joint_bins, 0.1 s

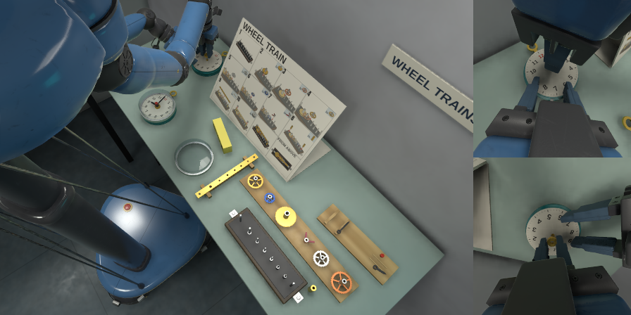R joints -9 36 59 0 -95 -167, 634 -124 65, 0 0 -100, 6 100 0, 19. L joints -14 32 47 49 -65 -82, 623 -76 42, 13 -74 -66, -99 -17 0, 50. Torso joints 758. Base. Camera -204 -584 955, 44 18 -88, 36 -93 -1

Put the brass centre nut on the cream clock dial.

128 128 126 128 130 128 0 128 128 128 128 128 128 135 128 128 128 128
